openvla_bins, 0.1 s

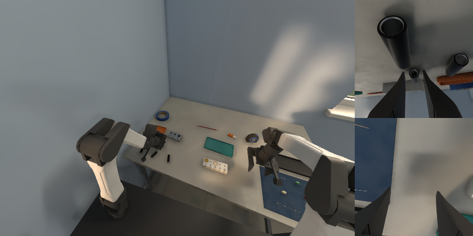R 419 284 618, 2 71 70, -95 -20 22, 75. L -112 189 818, 39 12 91, -83 -39 40, 30. Camera 712, 0 -73 -69

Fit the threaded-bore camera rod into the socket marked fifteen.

128 128 128 128 128 128 255 128 128 128 128 128 128 102
